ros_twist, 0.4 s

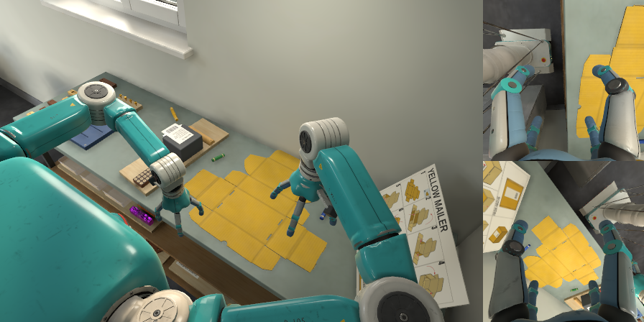R 419 -329 1135, 0 0 -100, -9 100 0, 126, tips 0 -73 123, 72 0 123, 0 72 123, -72 0 123. L 334 0 926, 4 0 -100, 73 68 3, 111, tips 0 62 123, 62 0 124, 0 -62 124, -62 0 124. Base. Camera -2 -419 1699, 59 37 -72, 56 -83 3

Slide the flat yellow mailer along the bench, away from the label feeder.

right_twist: {linear: {x: 0.146, y: 0.083, z: -0.218}, angular: {x: -0.01, y: 0.00, z: 0.45}}
right_gripper: {position: 0.126}
right_thumb: {thumb_x: 0.000, thumb_y: 0.000, thumb_z: 0.000}
right_index: {index_x: 0.000, index_y: 0.000, index_z: 0.000}
right_middle: {middle_x: 0.000, middle_y: 0.000, middle_z: 0.000}
right_ring: {ring_x: 0.000, ring_y: 0.000, ring_z: 0.000}
left_twist: {linear: {x: -0.009, y: -0.053, z: -0.054}, angular: {x: 0.00, y: -0.20, z: 0.05}}
left_gripper: {position: 0.086}
left_thumb: {thumb_x: 0.000, thumb_y: -0.021, thumb_z: 0.000}
left_index: {index_x: -0.040, index_y: 0.000, index_z: 0.000}
left_middle: {middle_x: 0.000, middle_y: 0.040, middle_z: 0.000}
left_ring: {ring_x: 0.040, ring_y: 0.000, ring_z: 0.000}
cmd_vel: {linear: {x: 0.000, y: 0.000}, angular: {z: 0.000}}
